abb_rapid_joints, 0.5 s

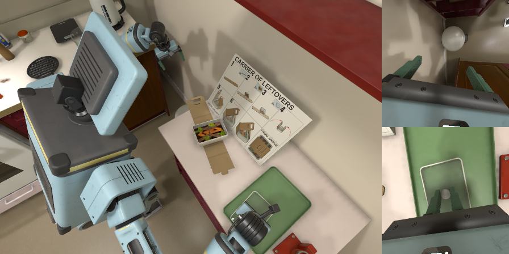R joints -16 72 58 110 -99 79 1, 412 -579 33, 40 2 -91, 6 -100 0, 22. L joints 112 38 -64 86 -105 97 -68, 626 235 93, 23 -9 -97, -90 35 -25, 110. Torso joints 353. Base. Camera 199 -505 868, 28 40 -87, 78 -62 -4
T_ROB_R: MoveAbsJ [-16.2,71.8,58.1,109.6,-98.9,79.0,0.6], vmax, fine, tool0;
T_ROB_R: g_MoveTo 22.4;
T_ROB_L: MoveAbsJ [112.0,38.3,-64.0,86.2,-104.7,96.6,-67.9], vmax, fine, tool0;
T_ROB_L: g_MoveTo 110.0;
Set_torso [353.2];
Set_base [0.0,0.0,0.0];

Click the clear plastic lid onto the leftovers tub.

T_ROB_R: MoveAbsJ [-15.4,72.5,59.6,109.8,-98.1,81.2,1.2], vmax, fine, tool0;
T_ROB_R: g_MoveTo 0.0;
